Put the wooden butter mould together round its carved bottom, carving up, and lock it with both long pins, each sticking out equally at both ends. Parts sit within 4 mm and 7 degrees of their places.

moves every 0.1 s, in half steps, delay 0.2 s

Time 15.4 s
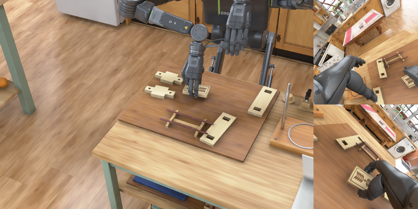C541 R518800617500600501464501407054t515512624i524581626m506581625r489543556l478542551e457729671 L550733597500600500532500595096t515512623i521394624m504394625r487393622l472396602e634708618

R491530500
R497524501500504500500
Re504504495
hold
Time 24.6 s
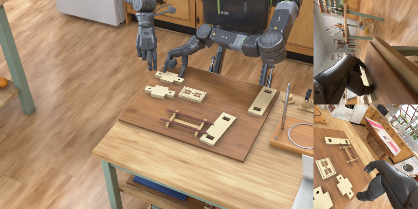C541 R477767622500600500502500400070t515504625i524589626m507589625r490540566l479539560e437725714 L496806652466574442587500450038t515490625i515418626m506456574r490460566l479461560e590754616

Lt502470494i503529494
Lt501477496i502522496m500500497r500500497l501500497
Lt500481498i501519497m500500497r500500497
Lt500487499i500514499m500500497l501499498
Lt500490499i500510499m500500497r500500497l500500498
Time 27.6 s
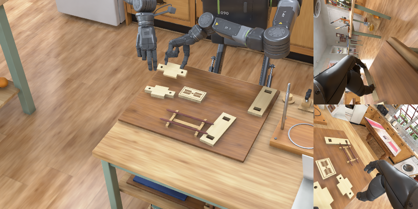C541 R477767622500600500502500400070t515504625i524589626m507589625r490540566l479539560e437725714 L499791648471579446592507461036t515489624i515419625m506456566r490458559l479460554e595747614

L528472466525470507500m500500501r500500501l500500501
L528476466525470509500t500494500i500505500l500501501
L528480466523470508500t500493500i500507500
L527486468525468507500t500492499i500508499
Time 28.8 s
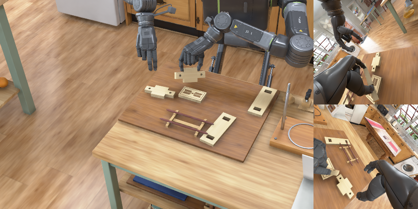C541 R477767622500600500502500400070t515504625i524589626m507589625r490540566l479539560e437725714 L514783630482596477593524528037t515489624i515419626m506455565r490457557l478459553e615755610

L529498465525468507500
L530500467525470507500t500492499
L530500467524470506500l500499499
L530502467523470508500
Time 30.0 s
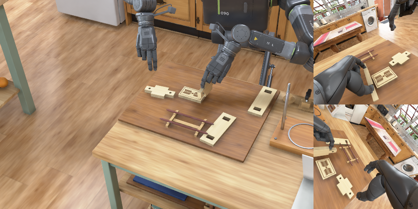C541 R477767622500600500502500400070t515504625i524589626m507589625r490540566l479539560e437725714 L530785610468594515551504586036t515489624i515419626m506456567r490458559l478459554e634764613

L502510501500500500500t500492500i501506500
hold
hold
Lt501492499i501509499
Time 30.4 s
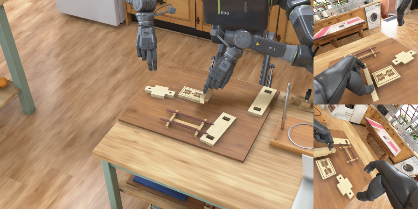C541 R477767622500600500502500400070t515504625i524589626m507589625r490540566l479539560e437725714 L531790608467593517548501588036t515489625i515420625m506456566r490458559l479459553e635767614

Lm500499499r499499499
Ll500500499
hold
Lt500492500i500507500
L502500501501500503500t500494500i500505500m500500501r500500501l500500501
L501506503504500506500
L499514502505498509500m500501502
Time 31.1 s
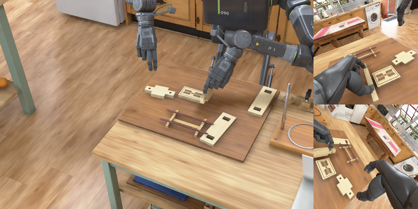C541 R477767622500600500502500400070t515504625i524589626m507589625r490540566l479539560e437725714 L531790608467593517547501588036t515489624i515420625m506455565r490458558l479459552e635767614

L497518503505498509500t501492499i501508499m500501501
L496518505504500506500
L495512507503500503500m500500499r500500499
L496506505501500503500l501500499
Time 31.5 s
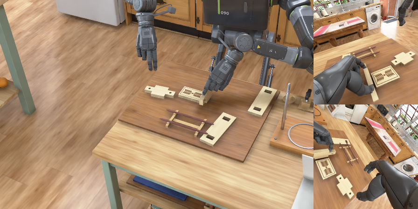C541 R477767622500600500502500400070t515504625i524589626m507589625r490540566l479539560e437725714 L530793609463591519547500588036t515489624i515419626m506456567r490458559l478459553e637770615

L497502503t500493500i500506500l501500500
Lt500494500r500500501
Li500505500m500500501
Li501506500l500501501
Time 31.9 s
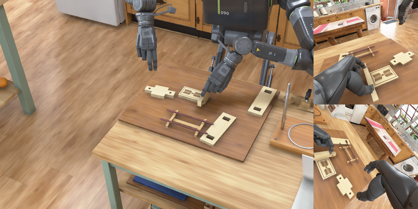C541 R477767622500600500502500400070t515504625i524589626m507589625r490540566l479539560e437725714 L529795609461590520547500588036t515489624i515419625m506456566r490458558l479459553e636772616

Lt501493500i501507500
Lt501492500i501508499
Lt500494500i500506500m500500499
Lt500498500i500502500m500500499
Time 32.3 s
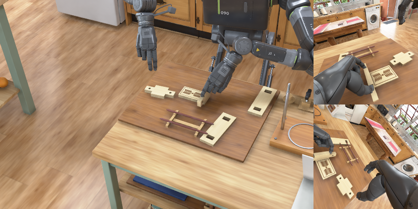C541 R477767622500600500502500400070t515504625i524589626m507589625r490540566l479539560e437725714 L529795609461590520547500588036t515489624i515419626m506456567r490458559l478460554e636772616

Lt500501500i500499500m500500501
Li500498500m500500501
Lt500502500i500498500
Lt500503500i500497500
Lt500506500i500494500m500500501r500500501l500500501
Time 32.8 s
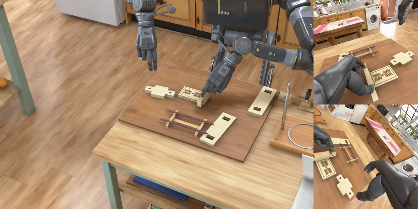C541 R477767622500600500502500400070t515504625i524589626m507589625r490540566l479539560e437725714 L529795609461590520547500588038t515490625i515418626m506456567r490458559l478460554e636772616

Lt500506500i500494500m500500504r500500502l501501502
Lm500500505r500500503l501501504
Lm500500505l501501504
Lr500500502l500500503
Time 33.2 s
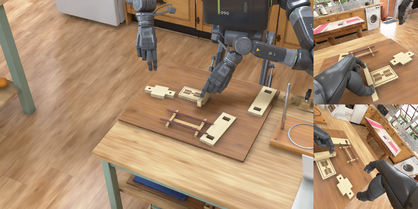C541 R477767622500600500502500400070t515504625i524589626m507589625r490540566l479539560e437725714 L529795609461590520547500588046t514495625i515412626m506456568r490458560l478460555e636772616

Lm500500502r500500502
Ll500500501
Lm500500501
Lr500501501
hold
R496498505 L504488502r500501501
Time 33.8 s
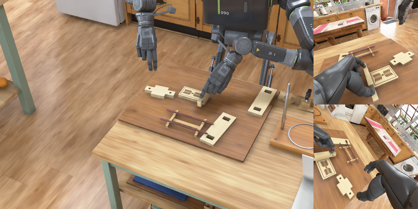C541 R477767622500600500502500400070t515504625i524589626m507589625r490540566l479539560e437725714 L529795609461590520547500588049t514497625i515410626m506456574r490458564l478461559e636772616

R485498509 L506470501r500501501
R468496514 L502452501496504498500t501502500i500497500
R450496520 L493444506491510496500
R445496520 L482454512483518495500
R453498517 L472476514477524492500
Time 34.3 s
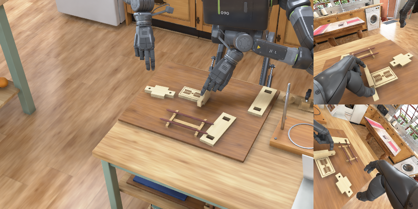C541 R474767623500600500502500400070t515504625i524589626m507589625r490540566l479539560e436727717 L529790609462590520548501588049t515497625i515410626m506456574r490460566l478461559e636769615

R474498510 L466496518474528491500e464478488
R489496506e501498507 L465502520472528490500
R499496502 L465502520472528490500
L465502520474530491500
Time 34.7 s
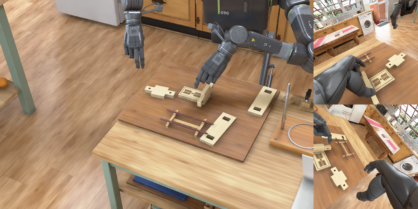C541 R465767626500600500502500400070t515504625i524589626m507589625r490540566l479539560e435730723 L524785611469594512560510579052t515499625i515408626m506456574r490460566l479461559e630764613

L465502520474530491500
L465504520473528492500
L465502520471528492500
L467502520472528490500
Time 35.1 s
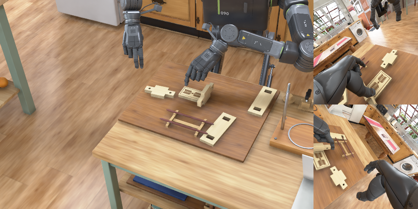C541 R464766626500600500502500400070t515504625i524589626m507589625r490540566l479539560e435729723 L517786615477597499576518562052t515499625i515408626m506456574r490460566l479461559e622761611

L466502522474530491500
L467504520474530491500
L465504520472530490500
L467504520472528490500e462476501
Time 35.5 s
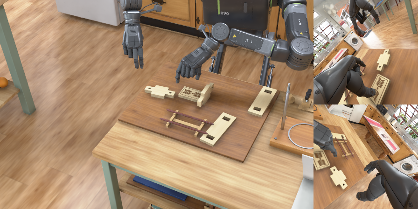C541 R464766626500600500502500400070t515504625i524589626m507589625r490540566l479539560e435729723 L510787618482597485588523542052t515499625i515408626m506456574r490460566l479461559e615758611

L467504520473528492500
L467504520473528492500
L467504520474530491500
L467504520474530491500
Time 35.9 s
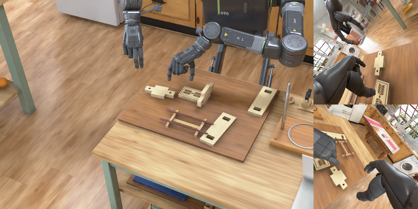C541 R464766626500600500502500400070t515504625i524589626m507589625r490540566l479539560e435729723 L504788621485595471595522522052t515499625i515408626m506456574r490460566l479461559e607754611

L467504520472530490500
L468504519472528490500
L467504520472528490500
L468504519474528491500
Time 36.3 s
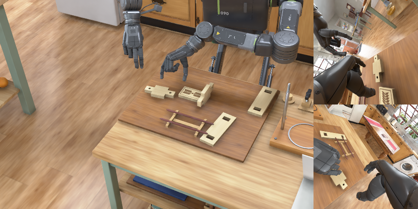C541 R464766626500600500502500400070t515504625i524589626m507589625r490540566l479539560e435729723 L496789624483589457598518498052t515499625i515408626m506456574r490460566l479461559e600751612

L469506521473530492500e465476511
L470508518473530492500
L476518516479524493500e473498512
L487530510489512495500e485534509
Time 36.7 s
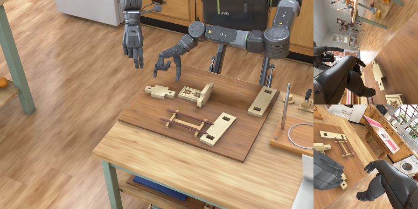C541 R464766626500600500502500400070t515504625i524589626m507589625r490540566l479539560e435729723 L489790627480581444597508476052t515499625i515408626m506456574r490460566l479461559e593746615

L498534505496504498500e495548507
Le499532502
L502502501
hold
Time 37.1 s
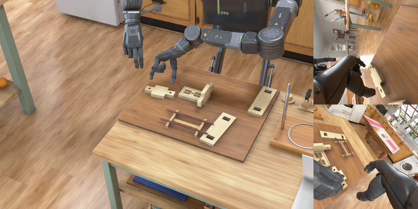C541 R464766626500600500502500400070t515504625i524589626m507589625r490540566l479539560e435729723 L485795630475574438593500463052t515499625i515408626m506456574r490460566l479461559e589750616

hold
hold
hold
L502508501
L502520501t500498500i500501500
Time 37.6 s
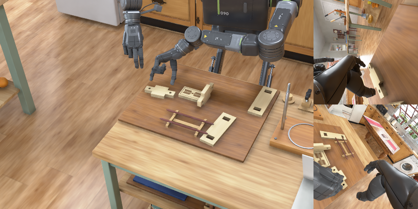C541 R464766626500600500502500400070t515504625i524589626m507589625r490540566l479539560e435729723 L485796630475574438593500463052t515499625i515408626m506456574r490460566l479461559e589751616

L501534503500502500500t500496500i500503500e499538506
L501538503e502554510
L502534501t500497500i500503500e502548510
L502526501t500496500i500503500
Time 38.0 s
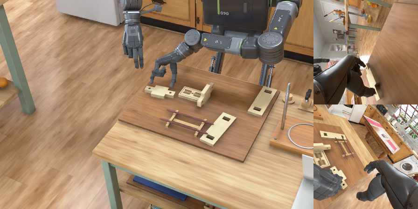C541 R464766626500600500502500400070t515504625i524589626m507589625r490540566l479539560e435729723 L484801630475574438592500462048t515496625i515410626m506456574r490460566l479461559e589755617

L502512501t500487500i500512500m500500498r500500498l500500498
Lt500499500i500500499m500501500r500500501l501500500
L504498502t500503500i500498500m500500501r500500501
Lt500497500i500505500m500500501r500500501
